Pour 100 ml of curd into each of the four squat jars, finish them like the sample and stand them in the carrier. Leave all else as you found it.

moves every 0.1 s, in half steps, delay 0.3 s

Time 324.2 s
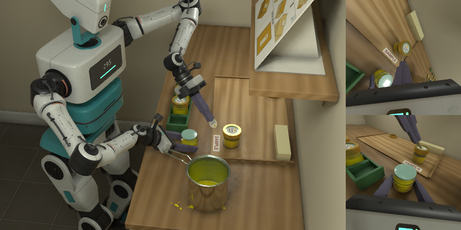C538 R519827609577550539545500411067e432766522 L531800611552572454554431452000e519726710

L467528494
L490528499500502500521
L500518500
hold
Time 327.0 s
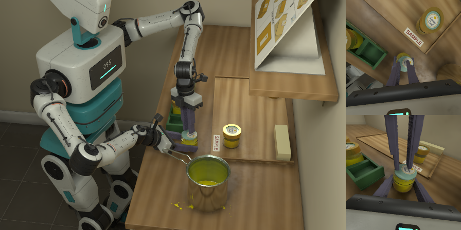C538 R519827609577550539545500411067e432766522 L516811611508599492566489426021e520723688

L506502506506500506500e500498494
L500506503512500511500
L499506501516500512500
L499506501517500514500
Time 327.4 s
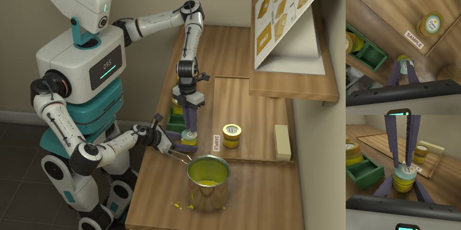C538 R519827609577550539545500411067e432766522 L518811612506600493566491426021e520723689

L497510503513500512500
L497512503509500508500
L497510503
hold
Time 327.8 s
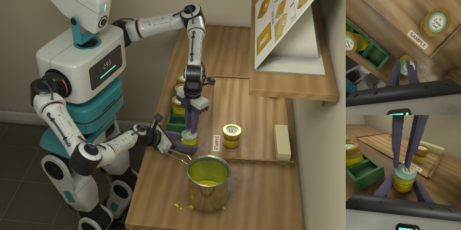C538 R519827609577550539545500411067e432766522 L518813613495600505566507425021e520726682

hold
hold
hold
hold
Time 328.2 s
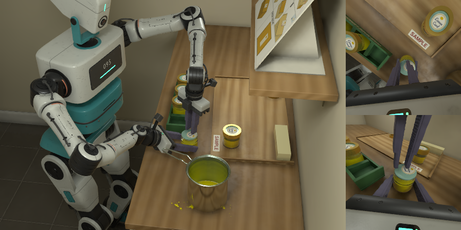C538 R519827609577550539545500411067e432766522 L517813613495600506566508426021e520726681

hold
L497502503
L496496501
L490494493
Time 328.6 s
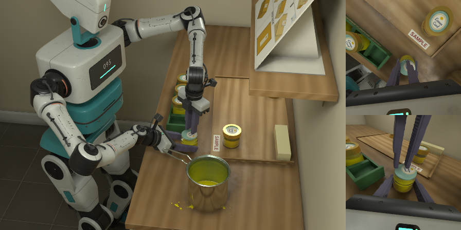C538 R519827609577550539545500411067e432766522 L517813613495600506566508426021e520726681

L483496486
L486504489
L493510496
L493508502
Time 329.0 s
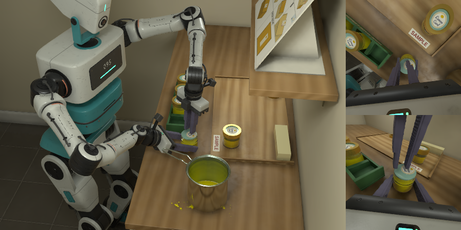C538 R519827609577550539545500411067e432766522 L515812611494600506566509426021e520726680

L489506503
L485504505e497492500
L483506506
L487510504
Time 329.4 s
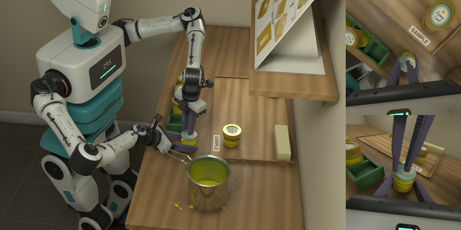C538 R519827609577550539545500411067e432766522 L514813611495600506567508426021e520726680

L492512503
L492514503
hold
hold
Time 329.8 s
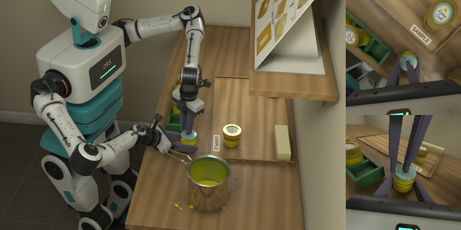C538 R519827609577550539545500411067e432766522 L513813611496600505567507426021e520725680

hold
hold
hold
hold
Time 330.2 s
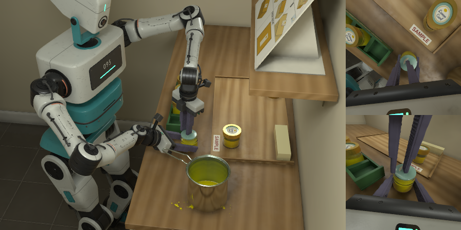C538 R519827609577550539545500411067e432765522 L513813611496600505567507426021e520724680

L492500503
L492488503
L499476501
L501472501
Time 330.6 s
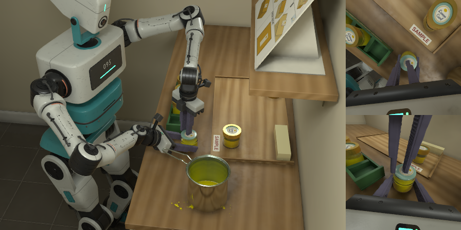C538 R519827609577550539545500411067e432766522 L512812612495600506567507426021e520724680

L500482500
hold
hold
hold
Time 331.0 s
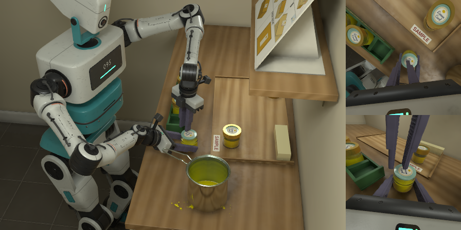C538 R519827609577551539545501411067e432765522 L512808612494600506566508426021e519723680

hold
hold
hold
hold
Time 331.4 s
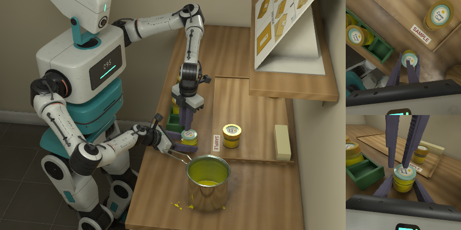C538 R519827609577551539545500411067e432765522 L512808612494600506566509426021e519723680

hold
hold
hold
L500516500
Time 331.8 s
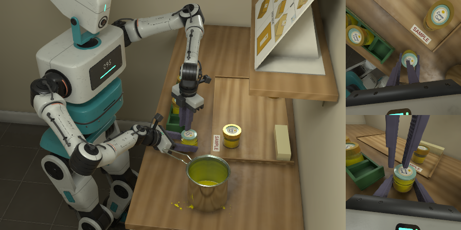C538 R519827609577551539545500411067e432765522 L512808612494600506566509426021e519723680

L500528500
L500526500
L500514500
L500508500
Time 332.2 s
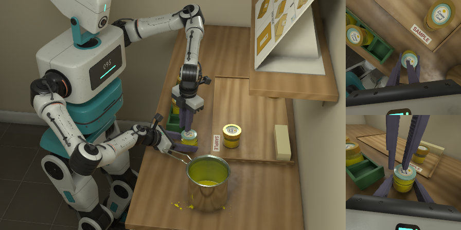C538 R519827609577551539545500411067e432765522 L512811612494600507566509426021e520724680

L500506500
L500508500
L500510500
hold
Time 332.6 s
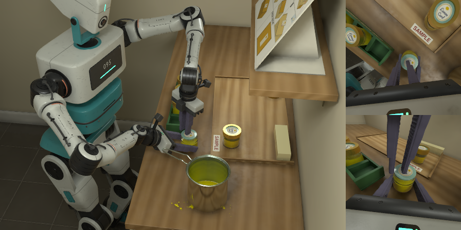C538 R519827609577551539545500411067e432765522 L512813612495600506566508426021e520725680

R500500500
hold
hold
hold
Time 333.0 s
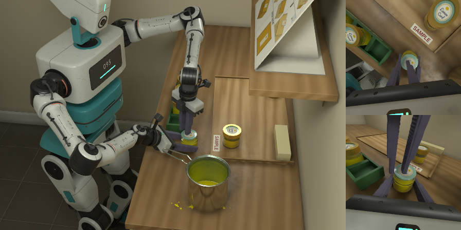C538 R519827609577550539545500411067e432765522 L512813612495600506566508426020e520725680

hold
hold
hold
hold
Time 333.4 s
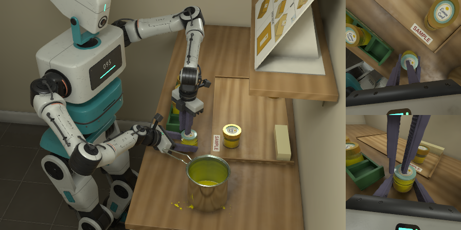C538 R519827609577550539545500411067e432766522 L512813612495600506566508426020e520725680

L501494501e497490500
L506476506500496500540
L526468522494486500540
L550472543492474500540
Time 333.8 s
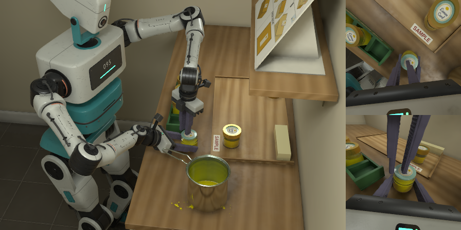C538 R519827609577550539545500411067e432766522 L512812612495600506566508426021e520725680

L563486553490468499540
L566500555489468497540e499504582
L566506555489468497529e494508581
L567506554489466497500e491514578
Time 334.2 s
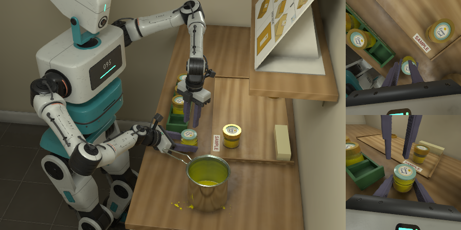C538 R519827609577550539545500411067e432766522 L521807620495600499578504438057e520723693

L567506554489466497500e489516572
L566506555489468497500e486516570
L569506555489468497500e484518563
L569506555489468497500e483518558
